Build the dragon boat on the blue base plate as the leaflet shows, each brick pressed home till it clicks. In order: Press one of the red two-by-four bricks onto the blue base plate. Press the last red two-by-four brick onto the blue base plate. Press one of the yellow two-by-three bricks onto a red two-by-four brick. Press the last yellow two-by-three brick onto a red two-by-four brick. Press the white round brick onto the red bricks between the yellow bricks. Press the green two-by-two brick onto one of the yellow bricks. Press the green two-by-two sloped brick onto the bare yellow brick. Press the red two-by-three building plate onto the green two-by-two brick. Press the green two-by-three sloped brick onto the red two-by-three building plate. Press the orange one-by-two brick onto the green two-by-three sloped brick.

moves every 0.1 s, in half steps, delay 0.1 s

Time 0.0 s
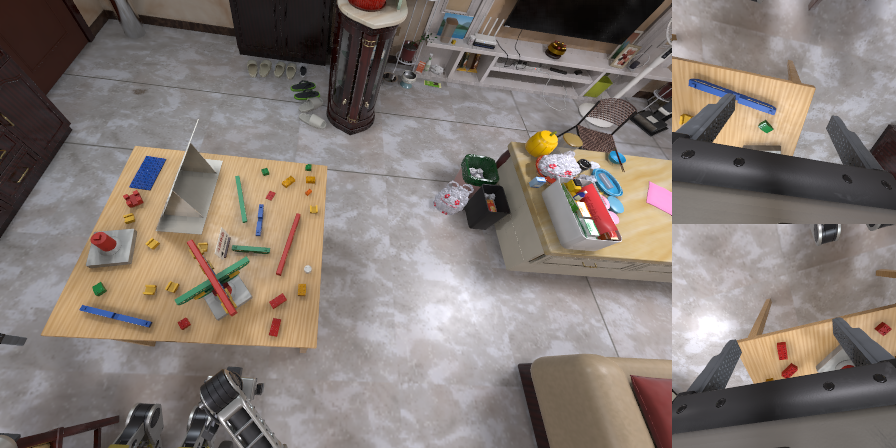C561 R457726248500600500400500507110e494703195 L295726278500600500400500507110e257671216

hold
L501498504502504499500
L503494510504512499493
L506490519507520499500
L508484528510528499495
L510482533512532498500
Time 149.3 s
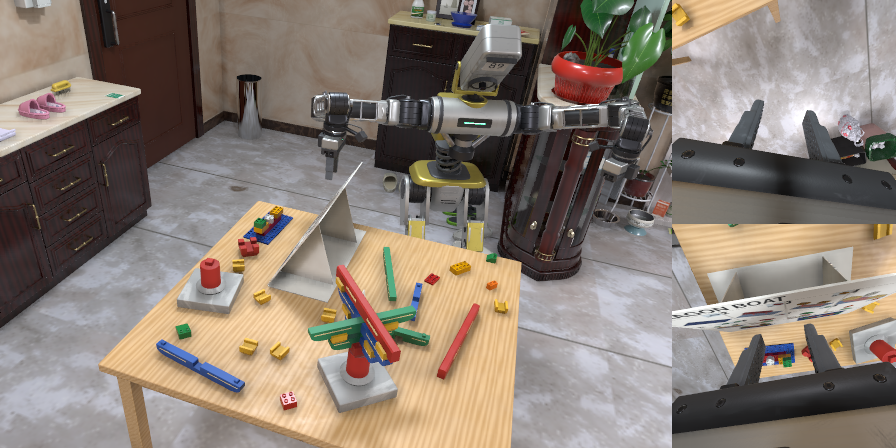C531 R511676611499600497481497402048e501648679 L709672590500600500579500562048e737629656

R580490484502430501500
R581496487502430501500
R584504489500430500500
R588512491500430500500
R590520495502430501500
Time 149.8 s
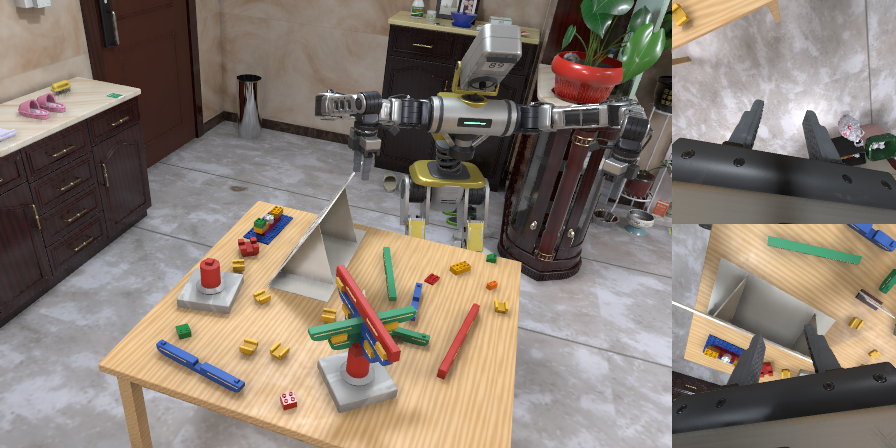C531 R533673607499600497544498410048e505644670 L709672590500600500579500562048e737629656

R593526497502430501500
R598534501500430500500e520492463
R599540503500432500500e525492459
R600546504502434501500e529498452
R602550506502434501500e535502447
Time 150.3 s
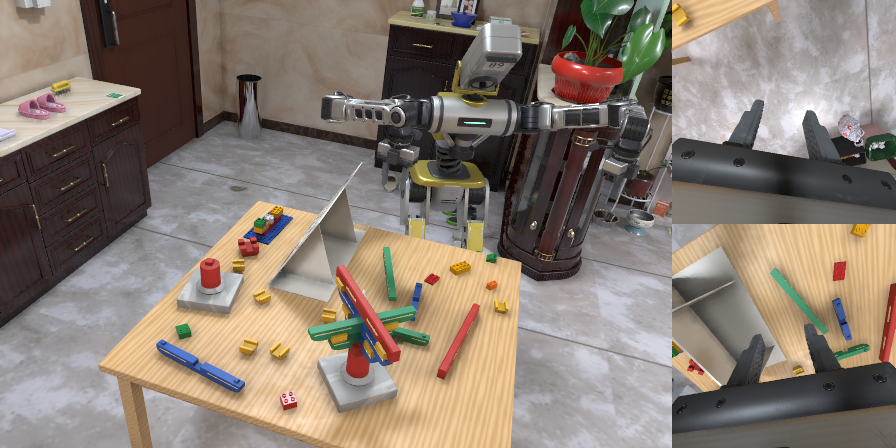C531 R558681606500600497590499456048e510642659 L709672590500600500579500562048e737629656

R601552507500436500500e541502446
R599556511501440498500
R598558512501442498500
R598560512500444500500
R597560514500448500500
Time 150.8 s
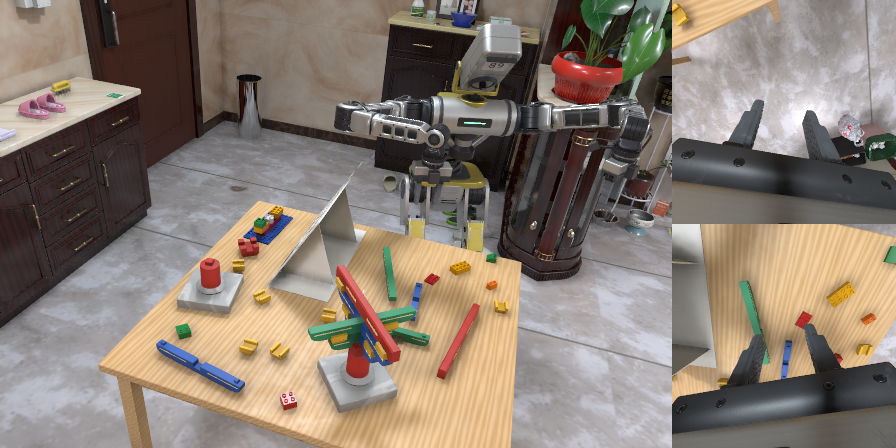C531 R585695609500600499599500512048e522644644 L709672590500600500579500562048e737629656

R594560514501450498500
R594560514501452498500
R594562514500452500500e582522453
R594562517500452500500
R594562517500454500500
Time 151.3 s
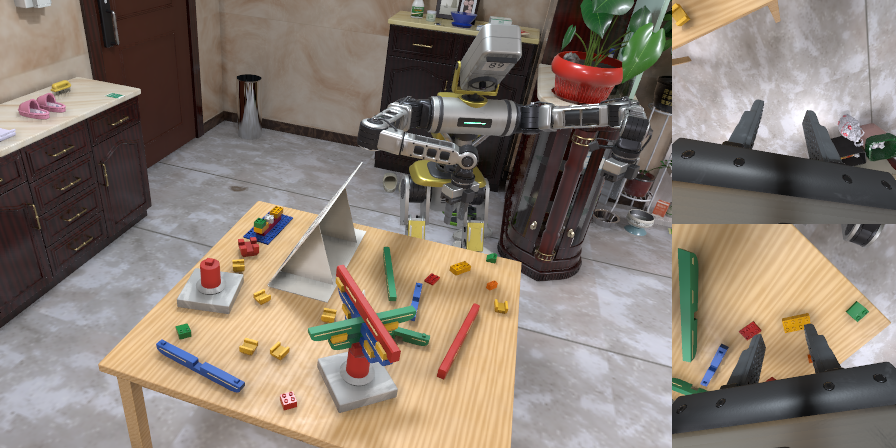C531 R610712612500600500583500556048e541650630 L709672590500600500579500562048e737629656

R593564519501456498500
R592564518499456497500
R592564518498456499500
R592562518500458500500
R579554514500464500500
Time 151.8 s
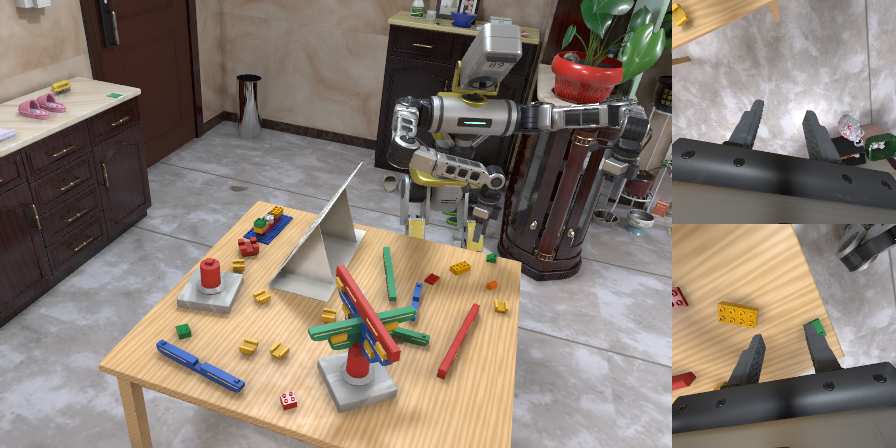C531 R635729617500600500553500585048e565660623 L709672590500600500579500562048e737629656

R560540511501472498500
R536524507499484497500
R515510503498494499500
hold
R498500499500500500500
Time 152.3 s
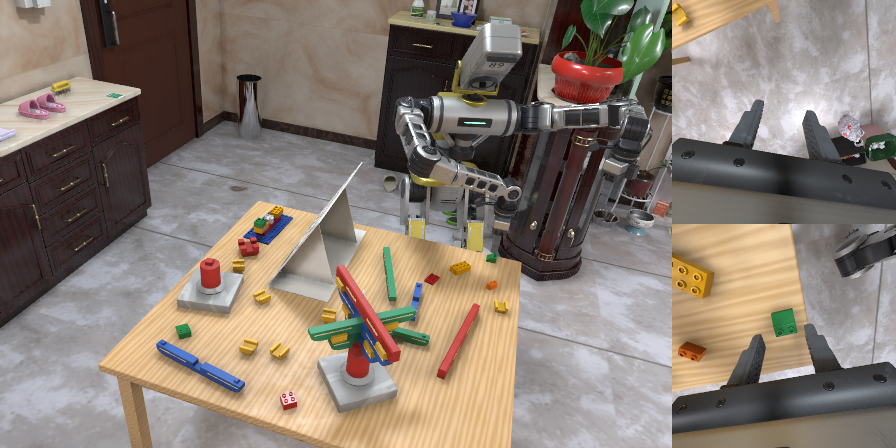C531 R649738620500600500533500594048e579666623 L709672590500600500579500562048e737629656

hold
R500500500
R500506500
R500520500
R499534502500498500500
R499544502
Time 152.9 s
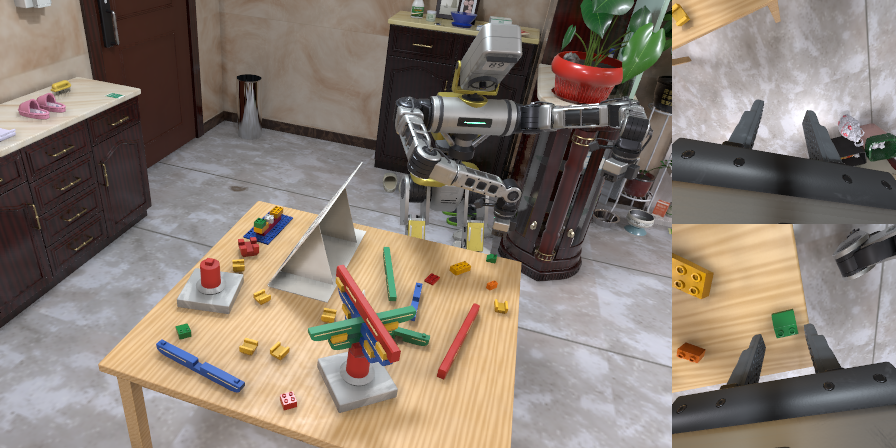C531 R649740620500600500533500594048e579667624 L709672590500600500579500562048e737629656

R499544502
R500536500
R500524500
hold
hold
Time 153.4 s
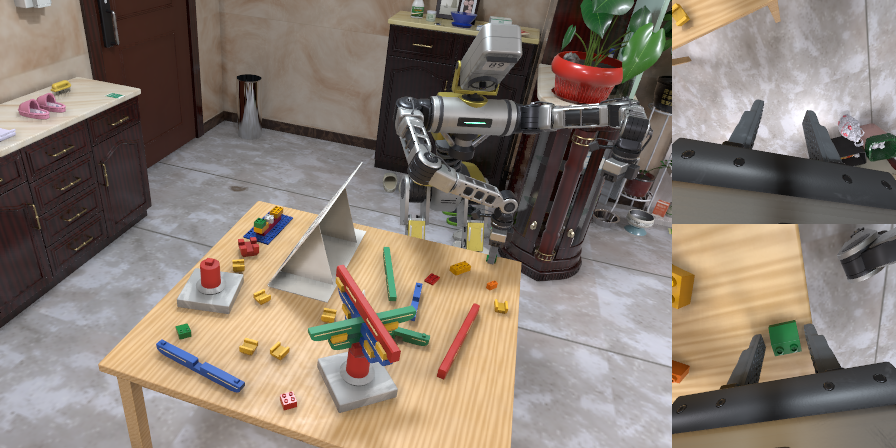C531 R649750620500600500532500595048e581672625 L709672590500600500579500562048e737629656

hold
R498500499500500500460
R498500499500500500460
R500500500500500500467
hold
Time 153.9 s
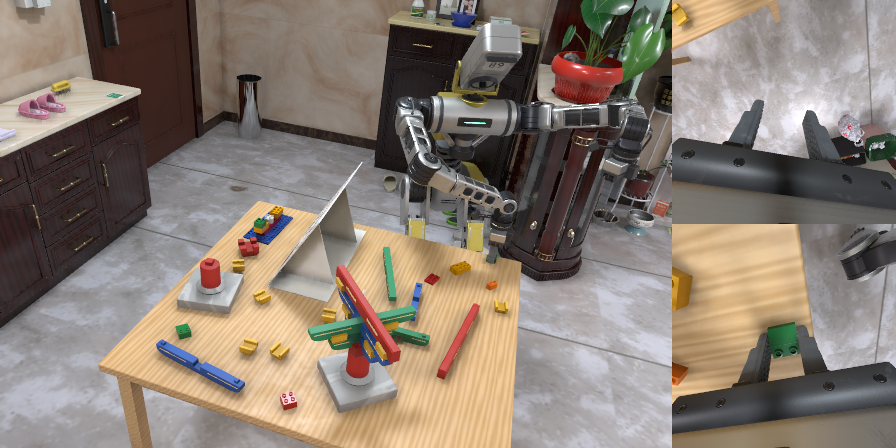C531 R649750620500600500532500595031e580672625 L709672590500600500579500562048e737629656

R500492500
R500478500
R501458498
R500442500
R500440500
